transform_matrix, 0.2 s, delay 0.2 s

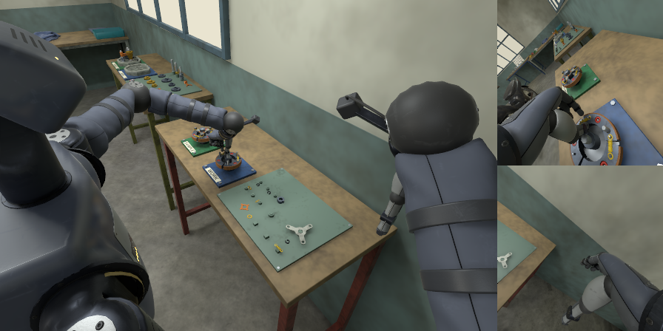R 505 -275 356, 0 0 -100, 100 0 0, 96, tips 15 -12 123, 21 106 124, 4 106 125, -13 107 122, -28 104 102. L 556 427 66, 1 9 -100, -4 -100 -9, 6, tips 15 -32 124, 16 -62 125, 6 -43 69, -10 -42 60, -21 -39 55. Base. Camera 131 -389 672, 45 67 -60, 83 -56 0
right matrix: -0.003 1.000 -0.004 0.505 1.000 0.003 -0.002 -0.275 -0.002 -0.004 -1.000 0.356; gripper: 0.096; thumb: 0.015 -0.012 0.123; index: 0.021 0.106 0.124; middle: 0.004 0.106 0.125; ring: -0.013 0.107 0.122; little: -0.028 0.104 0.102
left matrix: 0.999 -0.042 0.011 0.556 -0.043 -0.995 0.087 0.427 0.008 -0.087 -0.996 0.066; gripper: 0.006; thumb: 0.015 -0.032 0.124; index: 0.016 -0.062 0.125; middle: 0.006 -0.043 0.069; ring: -0.010 -0.042 0.060; little: -0.021 -0.039 0.055
base: 0.000 0.000 0.000

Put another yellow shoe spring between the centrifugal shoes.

right matrix: -0.003 1.000 -0.004 0.505 1.000 0.003 -0.001 -0.275 -0.001 -0.004 -1.000 0.356
left matrix: 0.999 -0.042 0.011 0.556 -0.043 -0.995 0.087 0.426 0.008 -0.087 -0.996 0.067; gripper: 0.004; thumb: 0.015 -0.033 0.125; index: 0.016 -0.061 0.126; middle: 0.006 -0.043 0.073; ring: -0.010 -0.040 0.065; little: -0.021 -0.038 0.058
